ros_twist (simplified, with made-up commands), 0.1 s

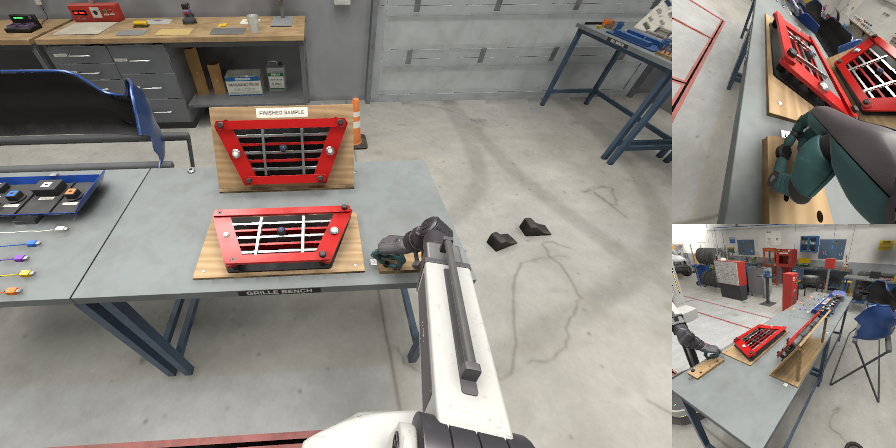R 591 -29 2, 0 -1 -100, 50 87 -1, 2, tips 18 31 104, 19 63 103, 6 33 78, -8 29 71, -17 30 62. Base. Head -3 47. Camera 33 166 803, 68 -4 -73, -5 -100 0

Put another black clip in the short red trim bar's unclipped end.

twist: {linear: {x: 0.004, y: 0.002, z: 0.105}, angular: {x: 0.00, y: 0.00, z: 0.00}}
gripper: {position: 0.000}
thumb: {thumb_x: 0.000, thumb_y: 0.000, thumb_z: 0.000}
index: {index_x: 0.000, index_y: 0.000, index_z: 0.000}
middle: {middle_x: 0.000, middle_y: -0.001, middle_z: -0.019}
ring: {ring_x: 0.001, ring_y: -0.005, ring_z: -0.016}
little: {little_x: -0.003, little_y: 0.003, little_z: -0.012}
cmd_vel: {linear: {x: 0.000, y: 0.000}, angular: {z: 0.00}}
head: {pan: 0.00, tilt: 0.00}
